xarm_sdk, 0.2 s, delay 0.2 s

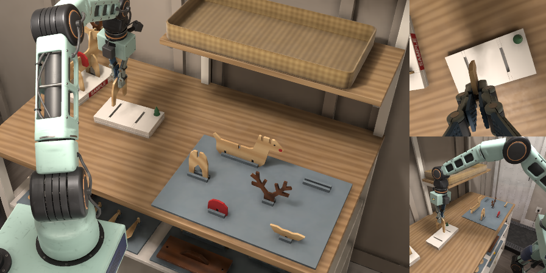R 661 124 987, 11 9 -99, -24 -96 -12, 5. Base. Camera -719 -496 2085, 72 18 -67, 25 -97 0
arm.set_servo_cartesian([661.3, 123.6, 986.8, -173.3, -5.1, -14.5])
arm.set_gripper_position(30)
base.move(0.0, 0.0, 0.0)

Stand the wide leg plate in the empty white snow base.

arm.set_servo_cartesian([680.8, 149.0, 945.3, -172.6, -5.2, -10.5])
arm.set_gripper_position(0)
